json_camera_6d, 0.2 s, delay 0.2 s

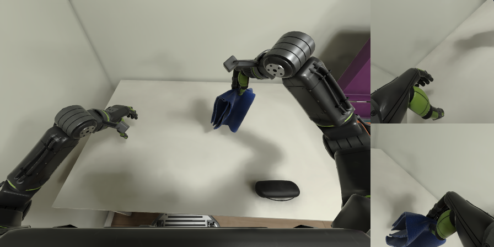R 177 -125 495, 0 50 87, -8 -87 49, 6, tips 3 25 122, 21 44 123, 3 48 126, -12 48 122, -27 87 110. L -222 10 558, 4 51 86, -20 85 -50, 75, tips 15 -2 125, 21 -92 125, 4 -92 126, -13 -92 121, -28 -92 108. Base. Head 0 52. Camera 585, 0 -62 -79
{"right": {"position": [0.177, -0.125, 0.495], "rotation": [-0.997, 0.069, -0.038, -0.079, -0.865, 0.495], "gripper": 0.006, "thumb": [0.003, 0.025, 0.122], "index": [0.021, 0.044, 0.123], "middle": [0.003, 0.048, 0.126], "ring": [-0.012, 0.048, 0.122], "little": [-0.027, 0.087, 0.110]}, "left": {"position": [-0.222, 0.010, 0.558], "rotation": [0.979, 0.155, -0.134, -0.202, 0.845, -0.495], "gripper": 0.075, "thumb": [0.015, -0.002, 0.125], "index": [0.021, -0.092, 0.125], "middle": [0.004, -0.092, 0.126], "ring": [-0.013, -0.092, 0.121], "little": [-0.028, -0.092, 0.108]}, "base": [0.000, 0.000, 0.000], "head": [0.001, 0.906]}

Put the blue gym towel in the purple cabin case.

{"right": {"position": [0.181, -0.125, 0.493], "rotation": [-0.999, 0.041, -0.017, -0.044, -0.867, 0.497], "gripper": 0.000, "thumb": [0.019, 0.063, 0.108], "index": [0.018, 0.027, 0.114], "middle": [0.005, 0.036, 0.119], "ring": [-0.011, 0.042, 0.119], "little": [-0.027, 0.088, 0.110]}, "left": {"position": [-0.222, 0.010, 0.558], "rotation": [0.979, 0.155, -0.135, -0.202, 0.845, -0.495], "gripper": 0.075, "thumb": [0.015, -0.002, 0.125], "index": [0.021, -0.091, 0.125], "middle": [0.004, -0.092, 0.126], "ring": [-0.013, -0.093, 0.121], "little": [-0.029, -0.093, 0.108]}, "base": [0.000, 0.000, -0.001], "head": [-0.001, 0.907]}
